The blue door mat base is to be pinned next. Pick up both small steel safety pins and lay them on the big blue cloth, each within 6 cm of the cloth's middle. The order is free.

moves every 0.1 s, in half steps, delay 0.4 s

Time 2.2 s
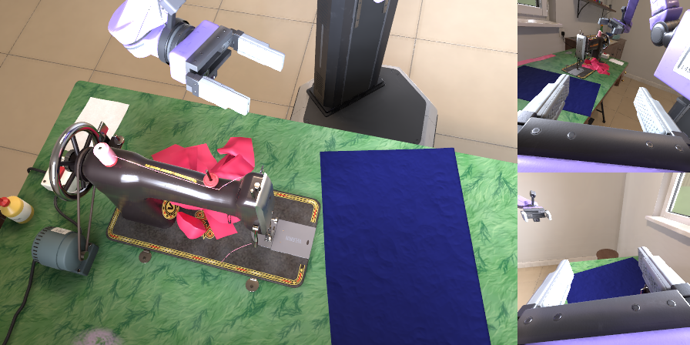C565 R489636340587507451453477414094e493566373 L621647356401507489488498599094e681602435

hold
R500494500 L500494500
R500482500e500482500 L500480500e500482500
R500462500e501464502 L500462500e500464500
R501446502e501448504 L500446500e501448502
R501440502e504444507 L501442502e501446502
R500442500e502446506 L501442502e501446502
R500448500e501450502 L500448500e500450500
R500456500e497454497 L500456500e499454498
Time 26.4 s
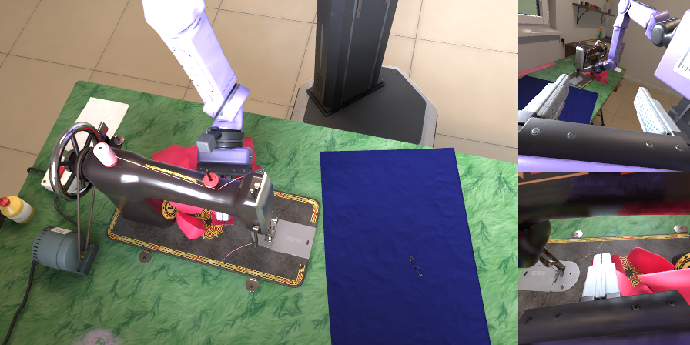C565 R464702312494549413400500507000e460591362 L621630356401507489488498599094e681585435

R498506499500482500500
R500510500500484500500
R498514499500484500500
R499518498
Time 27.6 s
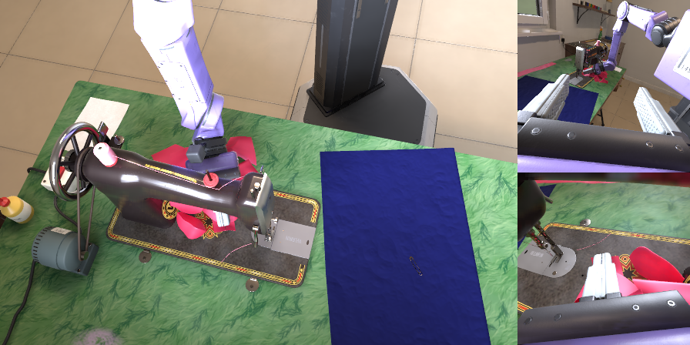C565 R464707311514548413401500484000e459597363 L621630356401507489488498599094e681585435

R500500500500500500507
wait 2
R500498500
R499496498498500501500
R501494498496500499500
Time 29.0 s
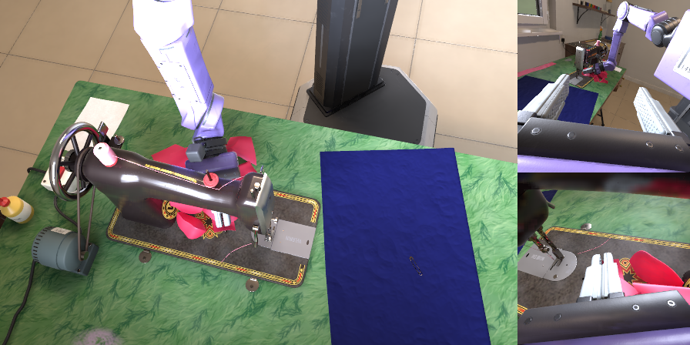C565 R464706310514545412401500484004e458597363 L621630356401507489488498599094e681585435

hold
hold
hold
R498498501
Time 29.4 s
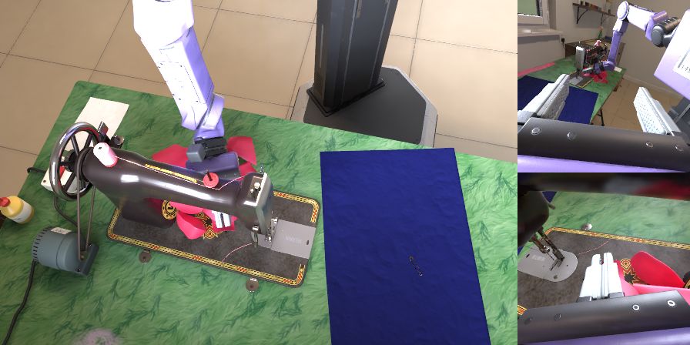C565 R464706310514545412401500484004e458597363 L621630356401507489488498599094e681585435

hold
R496498501
R496500501
R496502501
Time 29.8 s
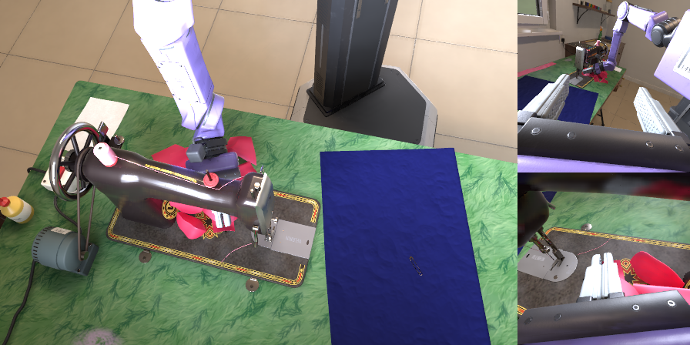C565 R464706310514545412401500484004e458597363 L621630356401507489488498599094e681585435

R498506501
R501506502
R503506503
R505504503
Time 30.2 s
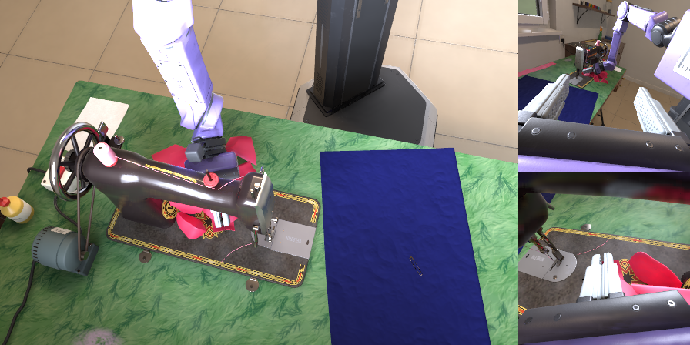C565 R463706310514545412401500484004e458597363 L621630356401507489488498599094e681585435

hold
hold
hold
hold
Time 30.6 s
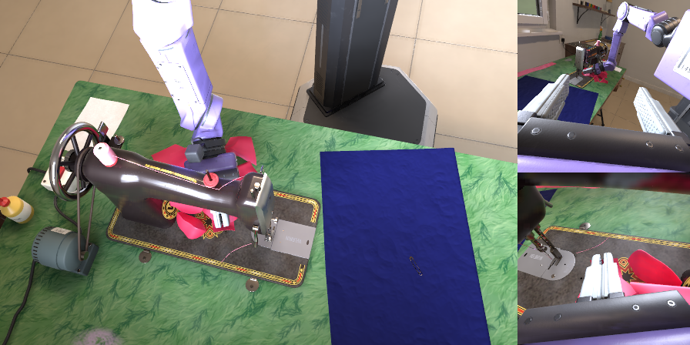C565 R463707310514545412401500484004e458598363 L621630356401507489488498599094e681585435

R500500500498500499497
hold
R498502501500500500500
R500502500
